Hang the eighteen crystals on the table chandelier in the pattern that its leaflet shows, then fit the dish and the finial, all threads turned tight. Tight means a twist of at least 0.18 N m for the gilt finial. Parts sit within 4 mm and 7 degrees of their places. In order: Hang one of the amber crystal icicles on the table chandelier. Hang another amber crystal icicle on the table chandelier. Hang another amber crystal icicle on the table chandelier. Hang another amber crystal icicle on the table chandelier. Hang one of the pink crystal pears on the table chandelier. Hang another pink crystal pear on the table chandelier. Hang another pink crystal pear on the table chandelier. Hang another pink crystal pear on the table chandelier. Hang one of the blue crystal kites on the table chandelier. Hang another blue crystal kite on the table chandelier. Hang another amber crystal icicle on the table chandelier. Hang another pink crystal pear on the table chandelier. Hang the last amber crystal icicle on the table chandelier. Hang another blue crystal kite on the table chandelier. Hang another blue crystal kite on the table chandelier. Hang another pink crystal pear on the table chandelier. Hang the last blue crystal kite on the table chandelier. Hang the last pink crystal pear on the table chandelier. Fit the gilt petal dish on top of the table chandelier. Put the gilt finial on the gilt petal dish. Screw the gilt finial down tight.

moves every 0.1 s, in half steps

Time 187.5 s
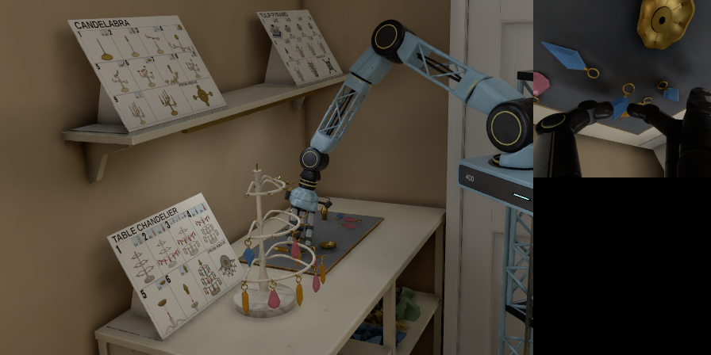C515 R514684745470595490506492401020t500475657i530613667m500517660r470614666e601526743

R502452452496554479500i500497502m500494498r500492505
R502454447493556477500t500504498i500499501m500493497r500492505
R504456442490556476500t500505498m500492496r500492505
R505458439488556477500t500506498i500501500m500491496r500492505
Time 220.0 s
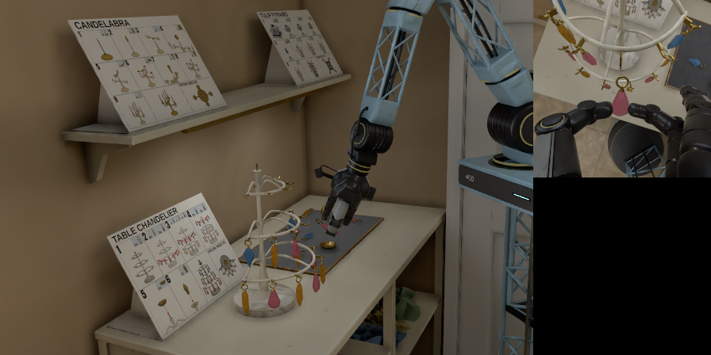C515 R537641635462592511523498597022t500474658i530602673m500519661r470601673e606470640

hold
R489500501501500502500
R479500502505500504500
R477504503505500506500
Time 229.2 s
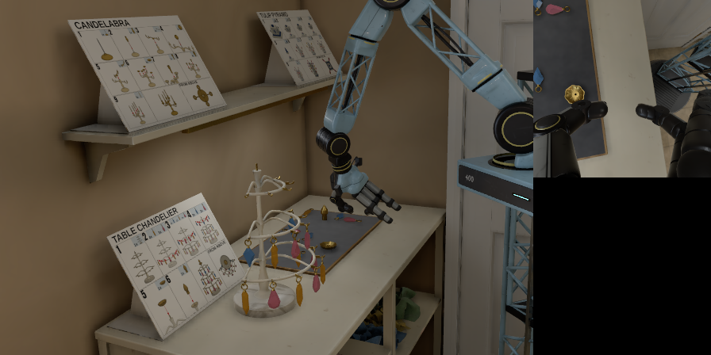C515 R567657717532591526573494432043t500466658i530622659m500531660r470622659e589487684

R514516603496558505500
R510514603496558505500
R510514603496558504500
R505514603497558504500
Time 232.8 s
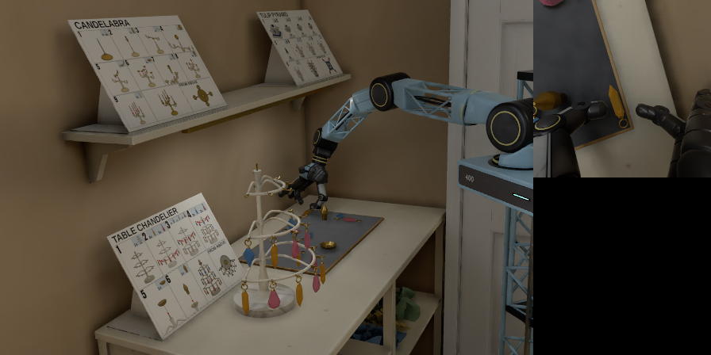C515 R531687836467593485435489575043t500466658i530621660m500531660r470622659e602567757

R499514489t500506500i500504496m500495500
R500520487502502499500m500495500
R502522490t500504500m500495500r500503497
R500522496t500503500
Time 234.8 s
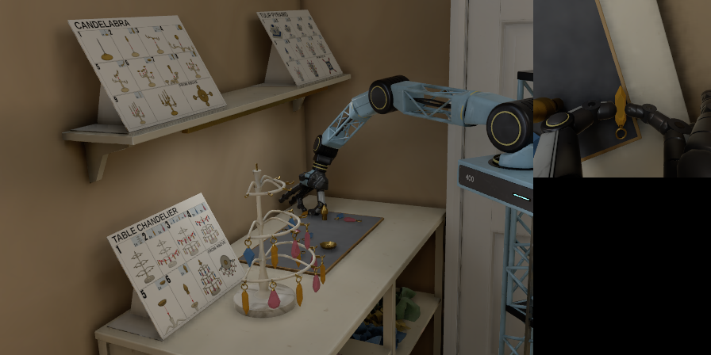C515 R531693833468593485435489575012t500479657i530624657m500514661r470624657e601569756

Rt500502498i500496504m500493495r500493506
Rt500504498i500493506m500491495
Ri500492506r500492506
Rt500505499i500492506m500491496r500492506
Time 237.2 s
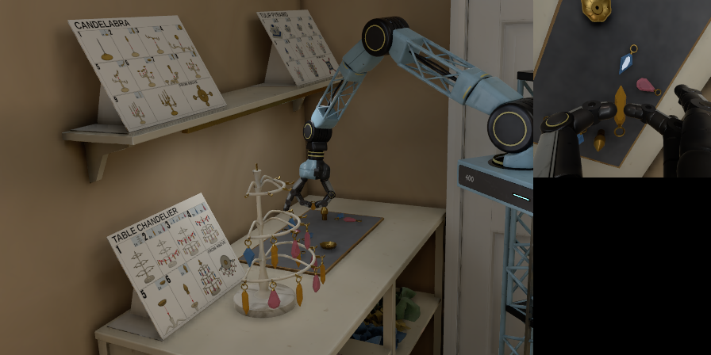C515 R534671782490599487401490502009t500480657i530595676m500512660r470595676e592520732

R519486383514450497500
R519486383515450499500
R520484384515450499500
R520482384514450502500
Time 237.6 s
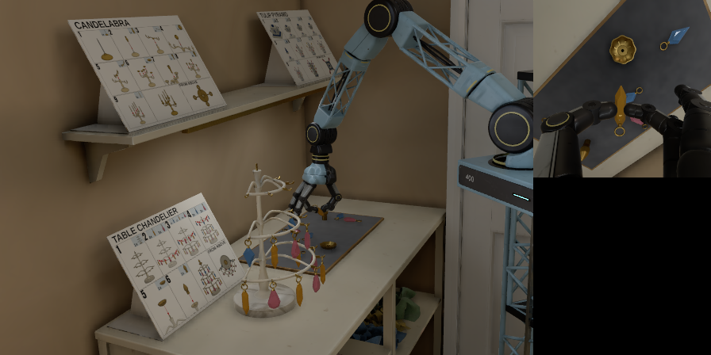C515 R538668759493600496406492467009t500480657i530595676m500512660r470595676e592506719

R518480385513450504500
R519478387513450504500
R519478387513450504500
R517478384513448507500
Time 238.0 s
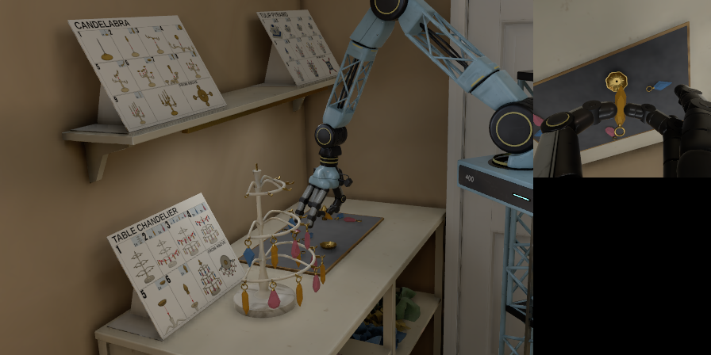C515 R542664735489599503425493435009t500480657i530595676m500512660r470595676e594494707

R516476386512450510500
R517474388510450511500
R514474385507450510500
R510474387505448511500
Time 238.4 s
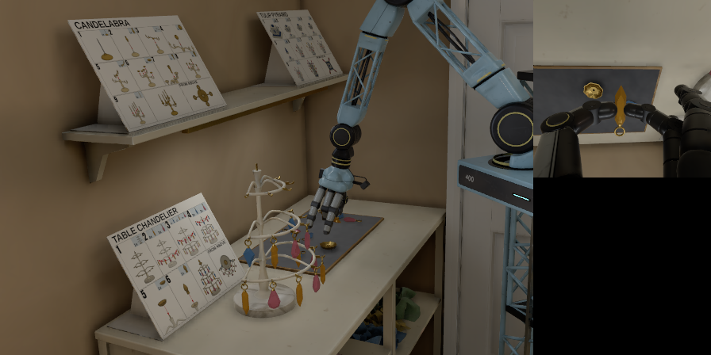C515 R544659712480598504453495412009t500480657i530595676m500512660r470595676e598485696

R506474387506448512500
R504476388505448513500
R498478386502448513500
R492480387502450513500
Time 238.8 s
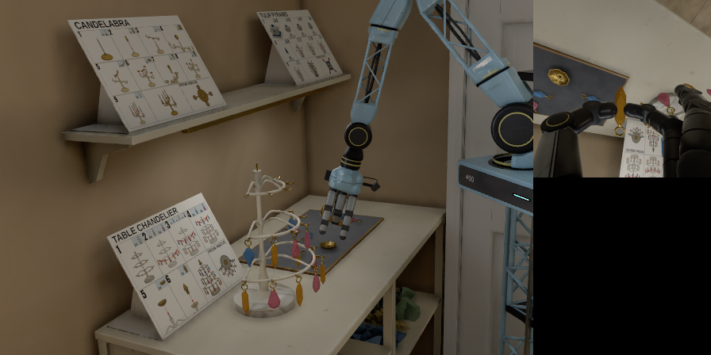C515 R544654688471596499489496401009t500480657i530595676m500512660r470595676e602479688

R486482388499450512500
R482486390498450510500
R479490401498454510500
R478494421497466508500
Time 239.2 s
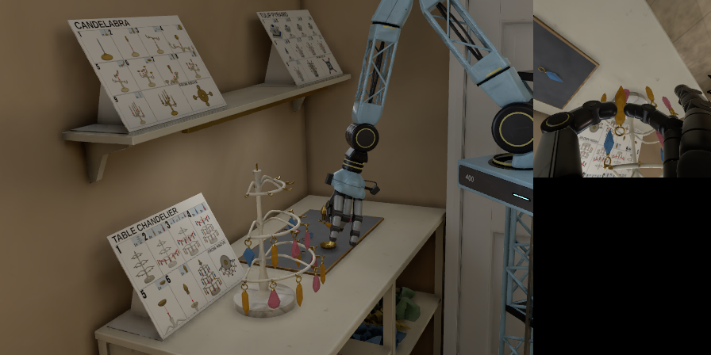C515 R540651666466593489523497403009t500480657i530595676m500512660r470595676e602478683

R480498443497476504500
R487500466496484502500
R494500483498492501500t500506497m500491496r500499500
R496500493498496501500t500505497m500492497
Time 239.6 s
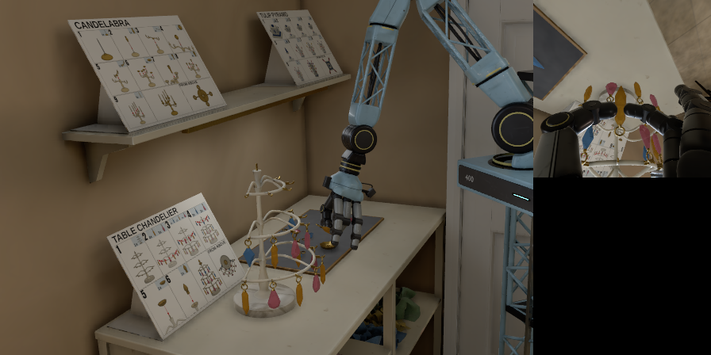C515 R538651660466593485533496406009t500480657i530595676m500512660r470594676e600479684

Rt500503498m500495498
Ri500503499m500496498r500504499
Ri500505498r500506498
R501498497501500502500i500506498r500506497
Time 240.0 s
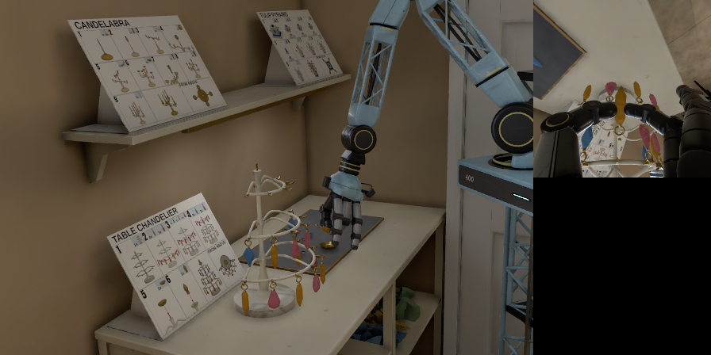C515 R538651660466593484533496406009t500480657i530598675m500513661r470599675e600479685

R499490498i500504498r500504498
R495478498499502503500
R491470500497502504500
R488466499497500504500i500502499r500501499
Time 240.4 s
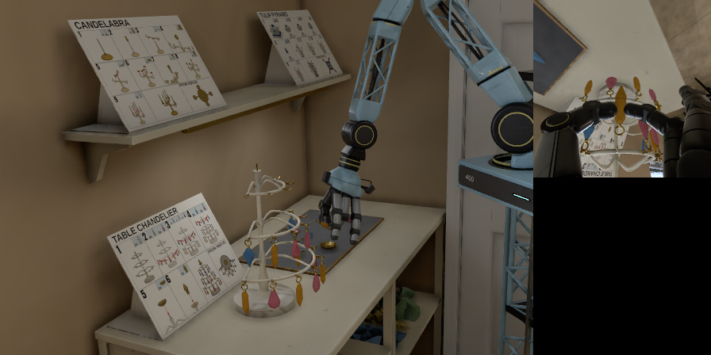C515 R537647659464592484532496405009t500480657i530601673m500513661r470602673e604477685

R487468497496500506500
R487472497495502507500
R484480495496502509500m500495498
R479488495496500509500
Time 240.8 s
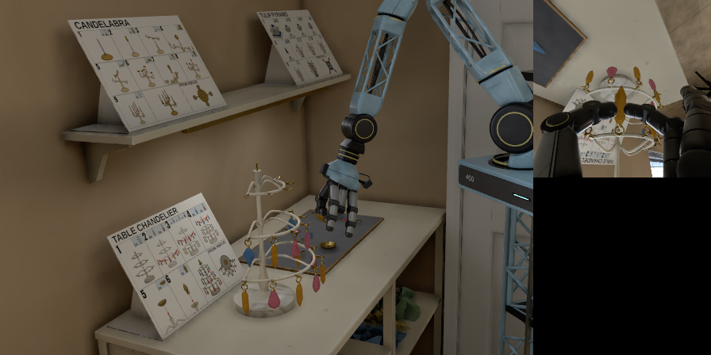C515 R533641658459590482532495405009t500480657i530603673m500513661r470602672e609475687

R480498492496500509500e494508514
R485504497497500508500e488510513
R487508497498500510500
R487510497498500510500
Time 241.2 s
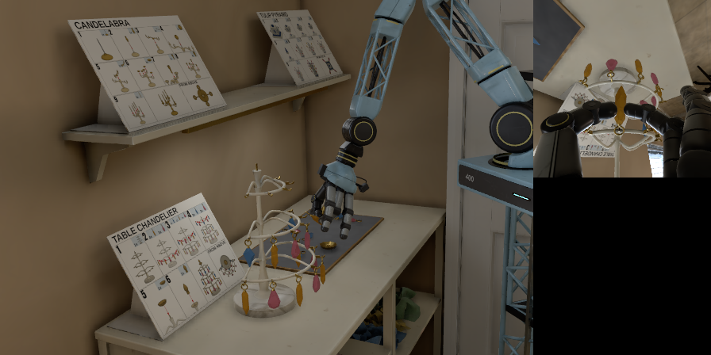C515 R530642657454586480532495405009t500480657i530603673m500513661r470602672e607477689

R492512497498500510500
R495514498497498508500
R495514498497498508500
R493512499499498507500
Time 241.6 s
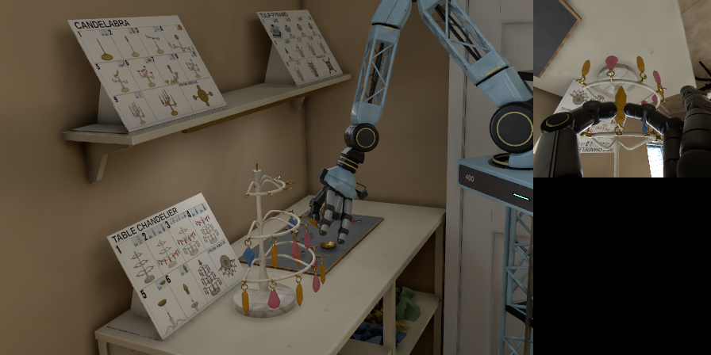C515 R528645657449583478533496406009t500480657i530603673m500513661r470602672e603480691

R493508499
R494504496
R496502500501500502500
R498500501
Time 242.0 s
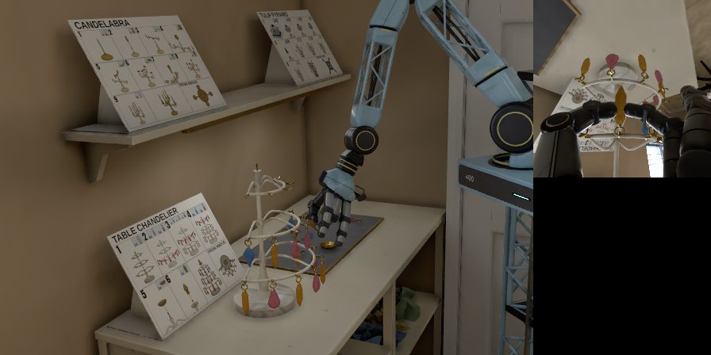C515 R527646657448583478534497406009t500480657i530603673m500513661r470602672e601481691

hold
hold
Rt500502499m500498499
Rt500499500m500499500
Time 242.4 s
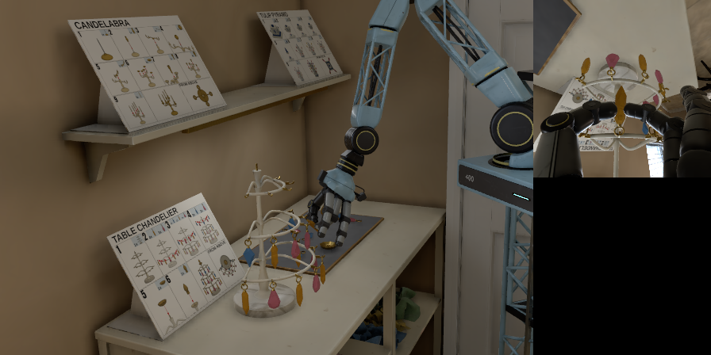C515 R527646657448583478534497406010t500480657i530603673m500513661r470602672e601481691

Rm500501500
Rt500499500
Rt500499500m500502500
Rt500498500i500501499m500502500r500501499
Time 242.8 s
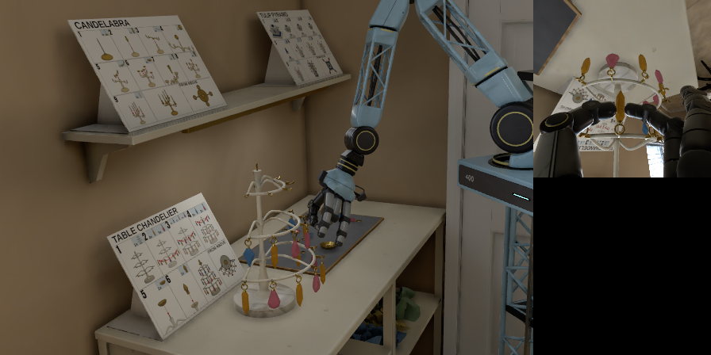C515 R527646657448583478534497406012t500479657i530603673m500514661r470602672e601481691

Rt500495500i500511493m500507499r500511493
Rt500493500i500516490m500509499r500514492
Rt500495500i500515490r500513492
Rt500498500i500512491r500513491
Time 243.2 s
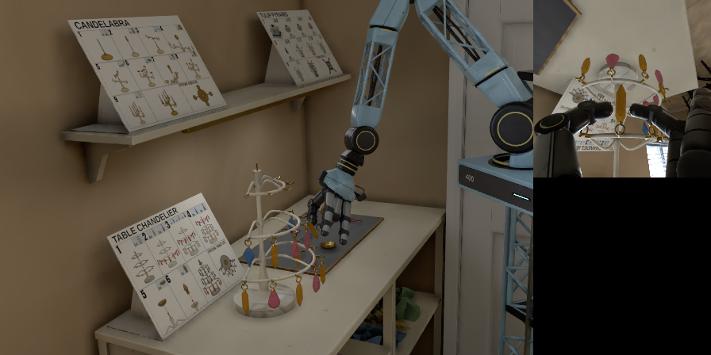C515 R527646657448583478534497406026t500473657i530618663m500522660r470616664e601481691

Ri500506494r500509493
Ri500505496r500507494
Rt500501501i500505496
Ri500503497
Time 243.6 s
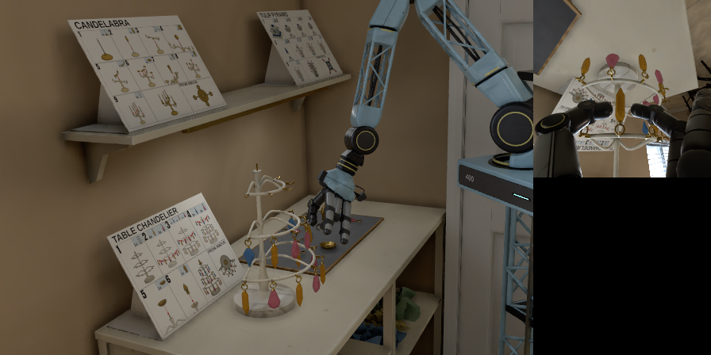C515 R527646657448583478534497406027t500474658i530622660m500523660r470624658e601481691

Ri500504496r500501499
hold
hold
hold
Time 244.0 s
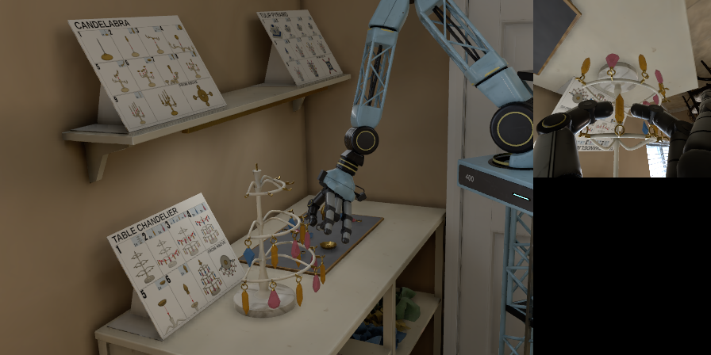C515 R527646657448583478534497406026t500474658i530625657m500523660r470624657e601481691

hold
hold
hold
hold
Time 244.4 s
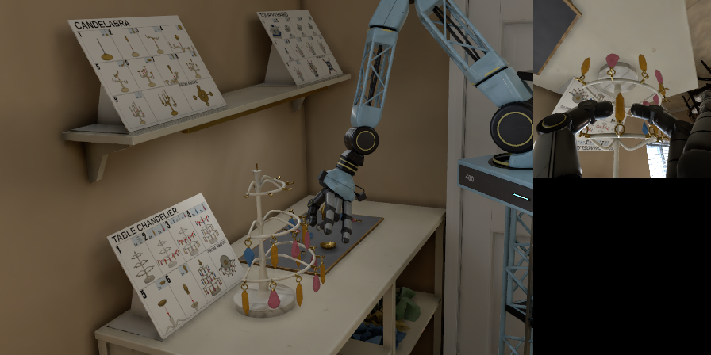C515 R527646657448583478534497406026t500474658i530625657m500523660r470624657e601481691

hold
hold
hold
hold
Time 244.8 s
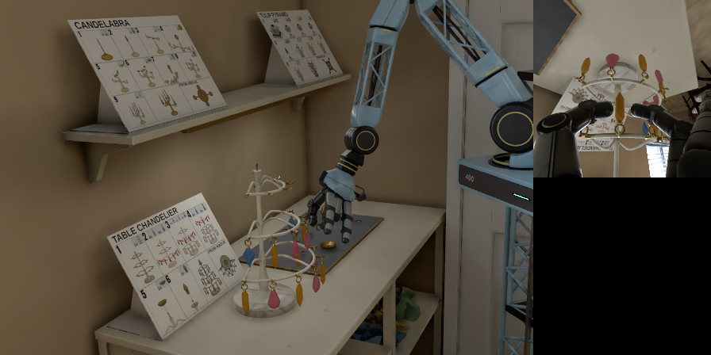C515 R527646657448583478534497406026t500474658i530625657m500523660r470624657e601481691

hold
hold
hold
hold
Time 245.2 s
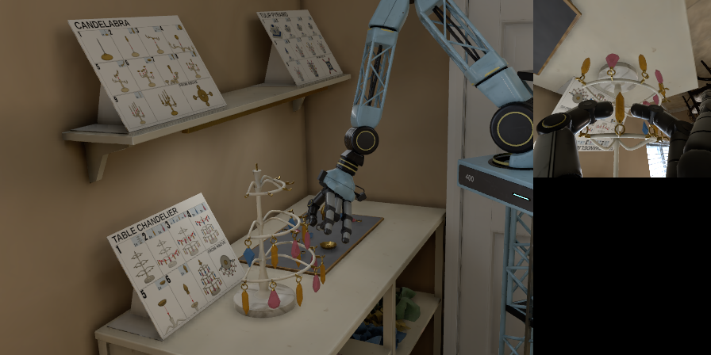C515 R527646657448583478534497406026t500474658i530625657m500523660r470624657e601481691

hold
hold
hold
hold
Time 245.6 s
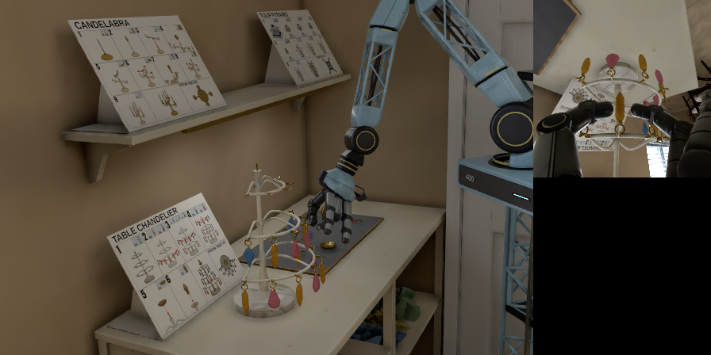C515 R527646657448583478534497406026t500474658i530625657m500523660r470624657e601481691

hold
hold
hold
hold
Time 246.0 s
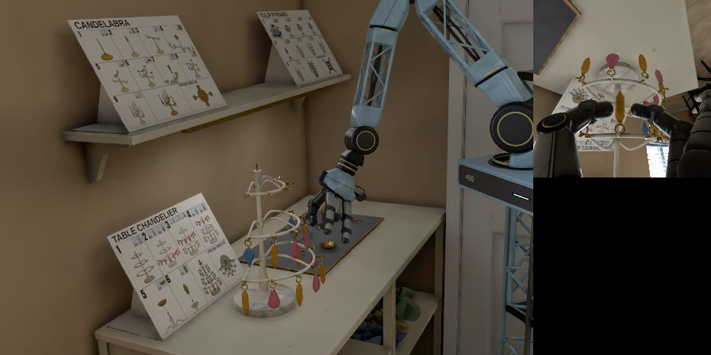C515 R527646657448583478534497406026t500474658i530625657m500523660r470624657e601481691

hold
hold
hold
hold
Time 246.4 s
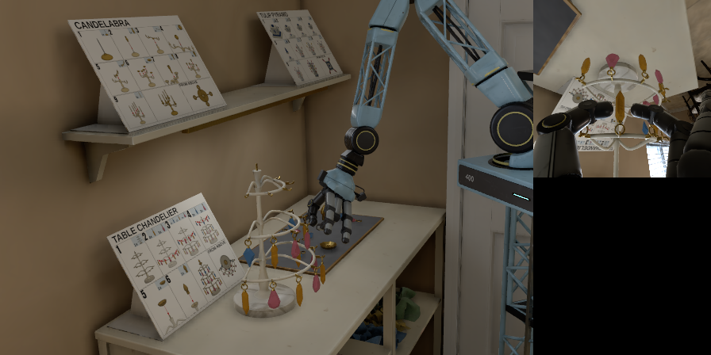C515 R527646657448583478534497406026t500474658i530625657m500523660r470624657e601481691

hold
hold
hold
hold
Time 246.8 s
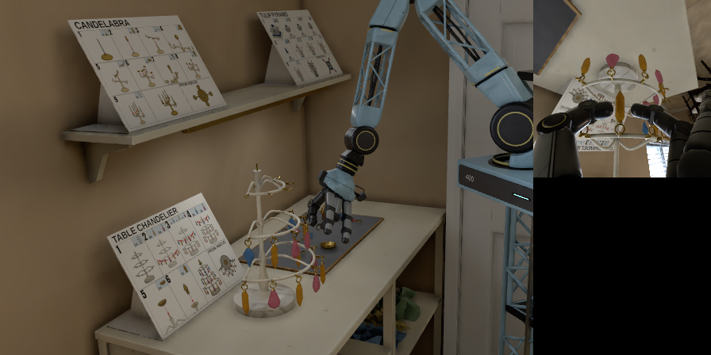C515 R527646657448583478534497406026t500474658i530625657m500523660r470624657e601481691

hold
hold
hold
hold
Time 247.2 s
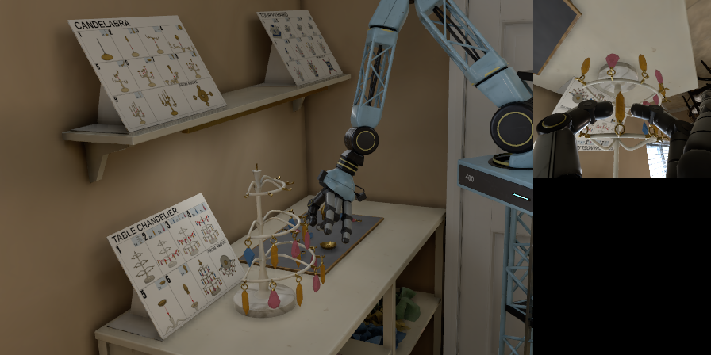C515 R527646657448583478534497406026t500474658i530625657m500523660r470624657e601481691

hold
hold
hold
hold
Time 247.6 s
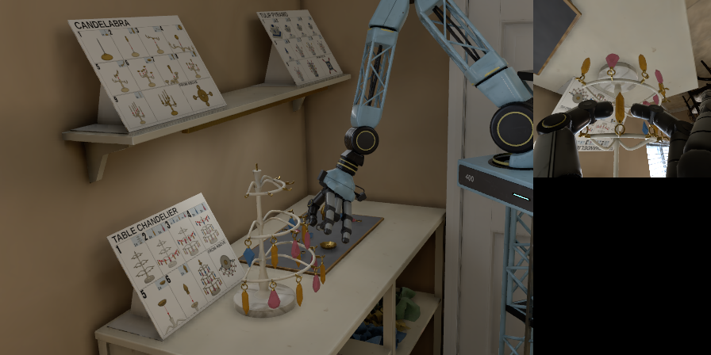C515 R527646657448583478534497406026t500474658i530625657m500523660r470624657e601481691

hold
hold
R505494502t500498500m500502500
R509486504t500494500m500506500
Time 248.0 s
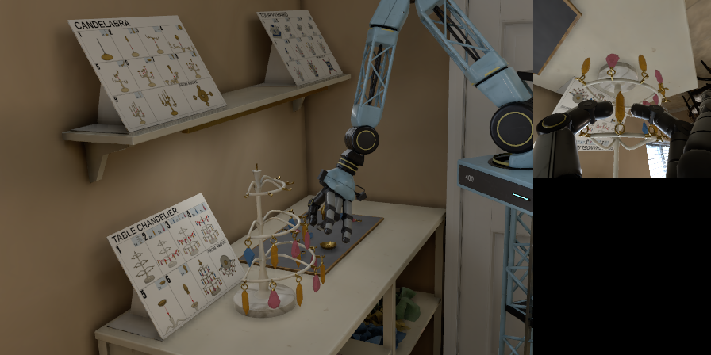C515 R528645657448583479534497406027t500474658i530625657m500524660r470624657e601481691

R517480516502498495500t500493500m500507500
R522480529503496492500
R519496551503490487500
R515518569503488485500
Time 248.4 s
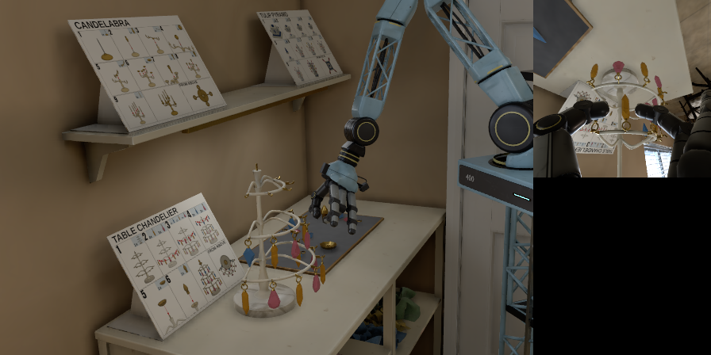C515 R532643664454586478538497408040t500468658i530625657m500530660r470624657e609478696

R506538587503484485500
R500552597504484487500
R493562605504484487500
R488566605504486487500
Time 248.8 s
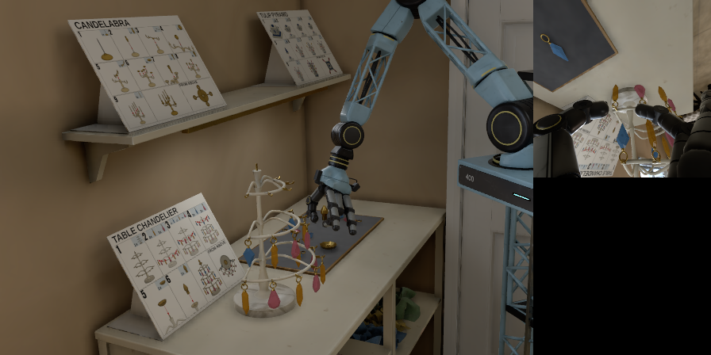C515 R532654685466591477548495412040t500467658i530625657m500531660r470624657e612491720

R480570602505488488500
R476572598506490490500
R467576591504494491500
R462578589504496491500
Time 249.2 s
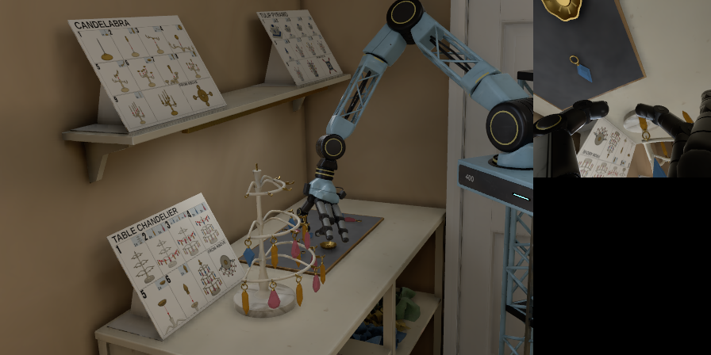C515 R526669705474594477553494416040t500467658i530625657m500531660r470624657e612510739

R459576583506500490500
R458572577506502490500
R463558559507504492500
R472544546506504495500
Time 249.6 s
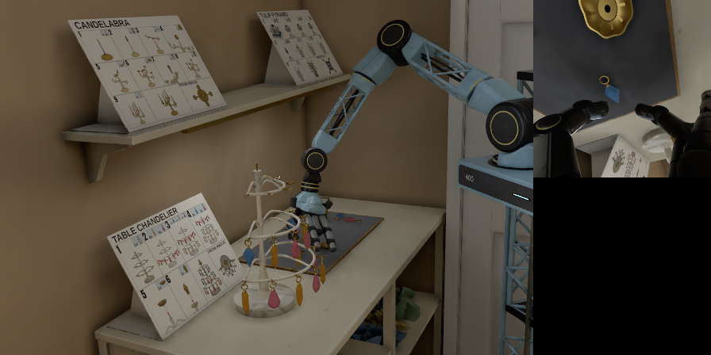C515 R519683720481596480552493415040t500467658i530625657m500531660r470624657e606527747

R480526528504502496500
R489514514504502498500
R495506507
hold
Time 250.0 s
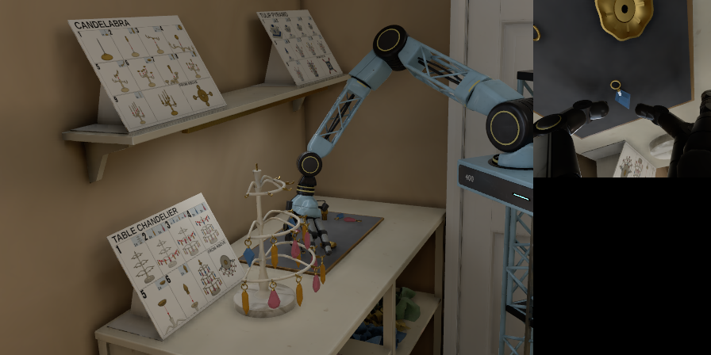C515 R517686723482597482551494414040t500467658i530625657m500531660r470624657e603531747

hold
R497506495
R495514491499500498500
R495522489499498498500
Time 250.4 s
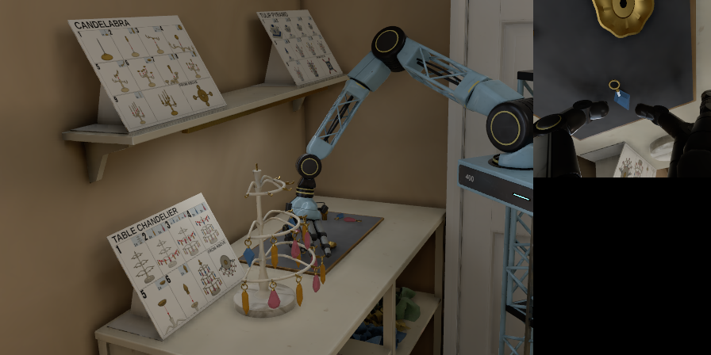C515 R516688722482597482551493414040t500467658i530625657m500531660r470624657e601532746

R496526493
R497528495
R498524496
R500518500
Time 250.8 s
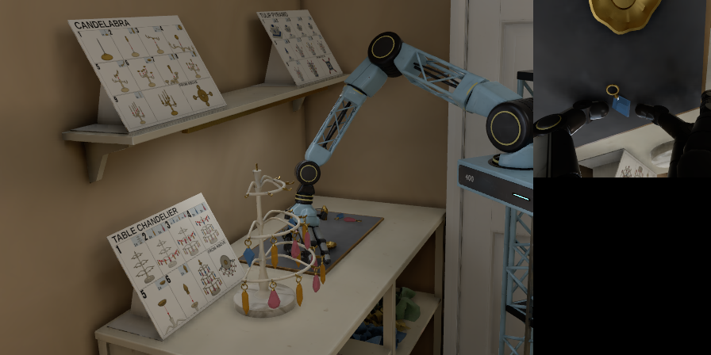C515 R516693721483597481552493415040t500467658i530625657m500531660r470624657e599536746

R501512502
R502508499
hold
hold
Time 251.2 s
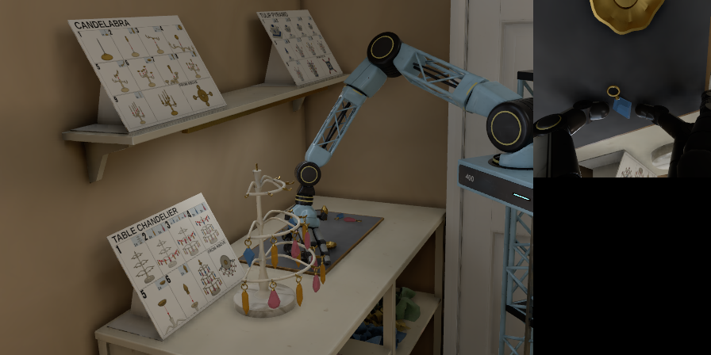C515 R515694721482597482552494415039t500468657i530625657m500531660r470624657e598536745

Rt500504501m500496500
Rt500505501m500495500
Rt500505501m500495500
Rm500495500
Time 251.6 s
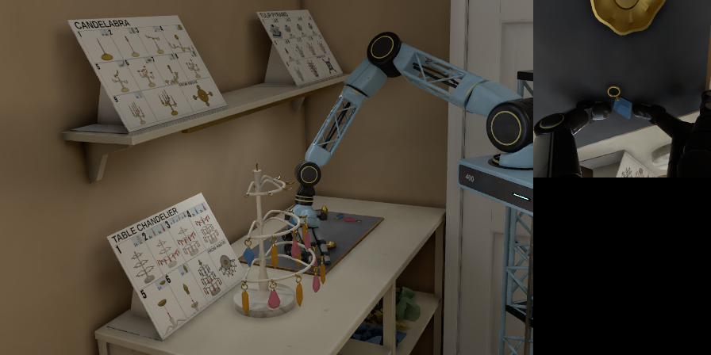C515 R515694721482597482552494415031t500472657i530625657m500526660r470624657e598536745

Rt500502501m500495500
Rm500495500
Rt500502501m500495500
Rt500503501m500495500
